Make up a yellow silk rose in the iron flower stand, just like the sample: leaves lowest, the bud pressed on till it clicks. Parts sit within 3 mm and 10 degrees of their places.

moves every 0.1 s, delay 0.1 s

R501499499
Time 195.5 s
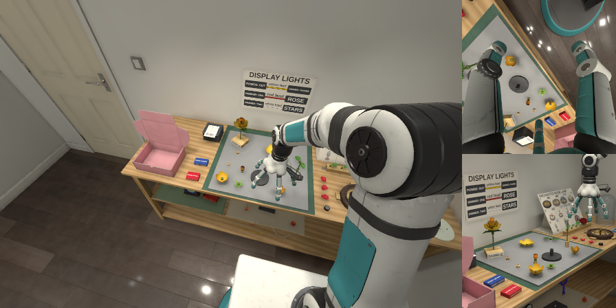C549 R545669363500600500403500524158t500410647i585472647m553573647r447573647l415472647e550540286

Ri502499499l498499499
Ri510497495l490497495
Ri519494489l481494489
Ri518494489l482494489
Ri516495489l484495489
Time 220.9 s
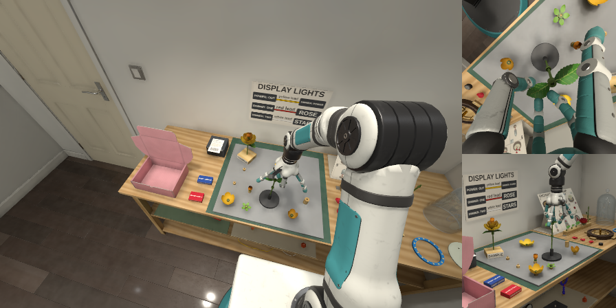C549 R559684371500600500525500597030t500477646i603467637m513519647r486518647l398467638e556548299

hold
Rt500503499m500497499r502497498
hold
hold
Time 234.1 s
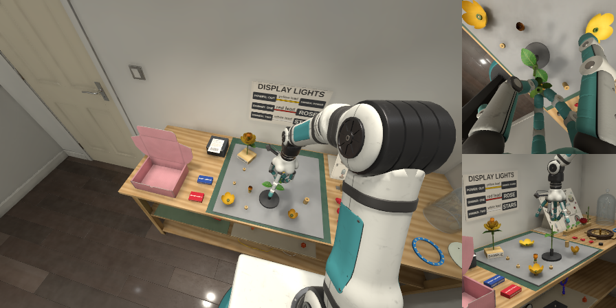C549 R556679372500600500597500474017t500483648i595468642m511513648r490513648l398467638e554546297

R490507503
R494508501
R498507499
R500505499
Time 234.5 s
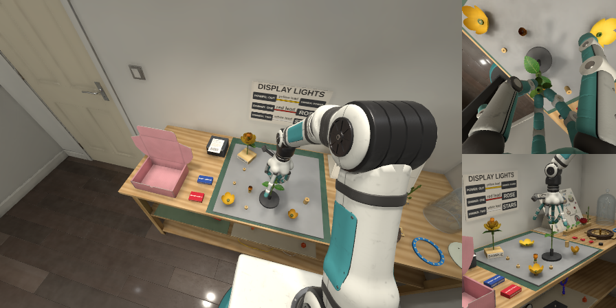C549 R552682373501600500597499474017t500483648i595468642m511513648r490513648l398467638e553548299

R501504499
R501504499
hold
hold
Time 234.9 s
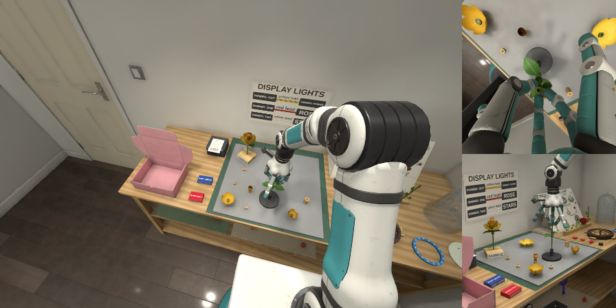C549 R552684373500600500597499474017t500483648i595468642m511513648r490513648l398467638e553549301

hold
R501507498
R501515498
R501519499
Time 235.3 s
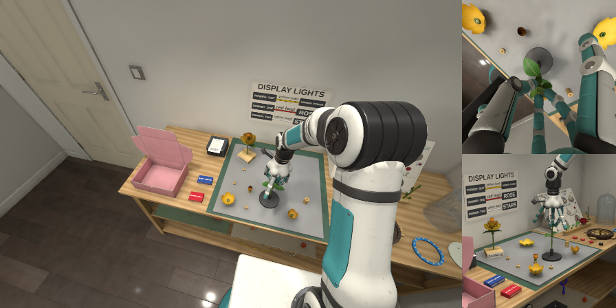C549 R553688373500600500597499474017t500483648i595468642m511513648r490513648l398467638e553551303

R501518499
R501513499
R501508499
R501503498t500505497i504499497m496497497r503496497l497499497
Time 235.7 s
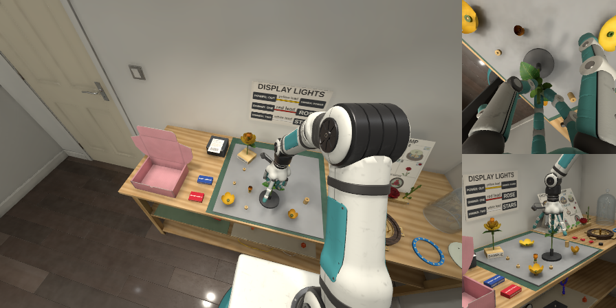C549 R553694373500600500597499474017t500483648i595468642m511513648r490513648l398467638e553554306

R501501498t500500498i512497492m499501498r500501498l493498494
Rt500497499i515495489m501503499r498503499
Ri513496490m501503499r498504499
Rt500497500m501503499l494498495
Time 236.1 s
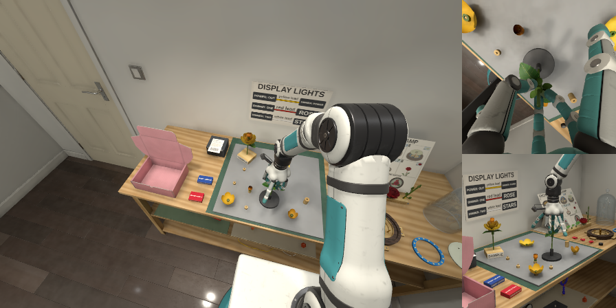C549 R553695372500600500597499474022t500480646i609464632m511515647r489515647l395466636e553554307

Rt500499500m501502500l496499497
Rl496499497
Rl496499496
hold
Rl496499496
R500497499l498499498
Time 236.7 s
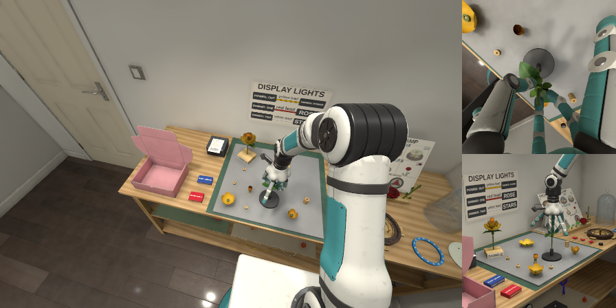C549 R553695373500600500597499474025t500479646i612463629m512517647r488517646l392465633e553554307

R501489500
R502482502500501500500t500498500m501502500r499501500
R507481511500502500500t500494500m503504500r497504500l496499496
R512484522500502500500t500491500m505507500r495507500
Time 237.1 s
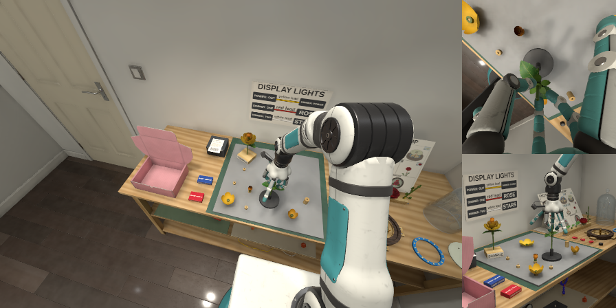C549 R553690374501600500596499473027t500478646i612463629m513518647r487517646l392465633e553552305

R515492530500503500500t500490500m507509500r493509500
R515500534500504500500t500489500m507510500r493510500l498499498
R513505534500504500500t500489500m507510500r493510500
R513508533500504500500t500489500m507510500r493510500
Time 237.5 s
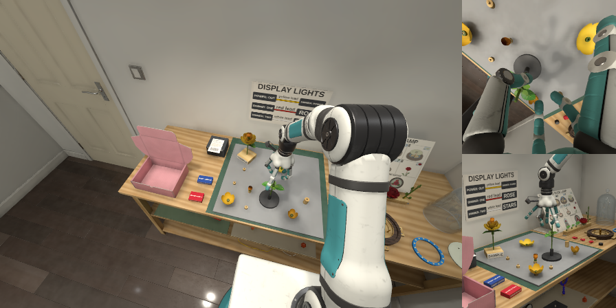C549 R559688388500600499595499469052t500465647i612463629m520527646r480527646l392465633e556559312

R513511533501504500500t500489500m507509500r493509500
R514513532501503500500t500489500m507509500r493509500l496499496
R515515531501503500500t500489500m507509500r493509500
R516517529t500489500m507510500r493510500l497499498
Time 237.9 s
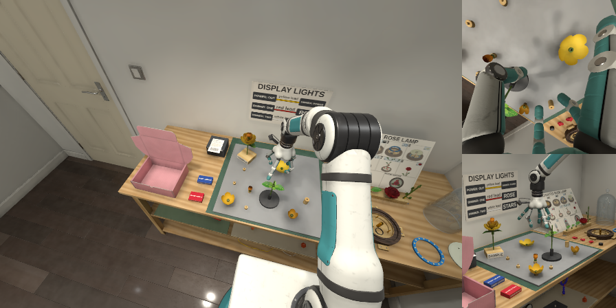C549 R565693403500600499593499464080t500451647i612463629m528538647r472538646l392465633e559572322

R516519528501501500500t500491500m506508500r494508500l495498496
R516521526501501500500l496499496
R517524524m502503500r498503500
R516525522501501500500l498499498
